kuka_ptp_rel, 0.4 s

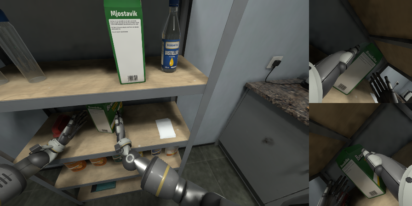R joints 31 5 -53 88 93 27 4, 588 156 933, 44 89 7, 87 -45 19, 25, tips 47 87 62, 23 121 81, 4 129 86, -15 121 82, -33 104 71. L joints 35 57 -47 81 17 44 124, 596 245 938, 13 -99 9, -97 -14 -18, 25, tips 47 -87 62, 22 -121 81, 4 -129 86, -15 -122 81, -34 -103 71. Torso joints 231. Camera 209 -14 1343, 77 -12 -62, -16 -99 0

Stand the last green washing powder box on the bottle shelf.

R: PTP_REL {A1 8.37, A2 -3.87, A3 3.05, A4 -11.65, A5 0.83, A6 -4.51, A7 3.55}
R: GRIP(24.8)
L: PTP_REL {A1 15.22, A2 -10.48, A3 -7.60, A4 -16.55, A5 -7.37, A6 1.04, A7 8.74}
